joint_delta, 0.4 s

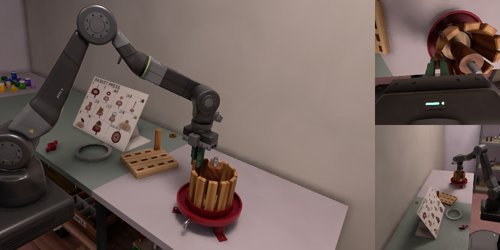R joints 38 40 72 0 68 -38, 456 -397 185, 0 0 -100, -1 -100 0, 11. Torso joints 452. Base. Camera -235 -815 643, 76 52 -38, 60 -79 11

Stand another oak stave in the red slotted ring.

R501508508500484499489
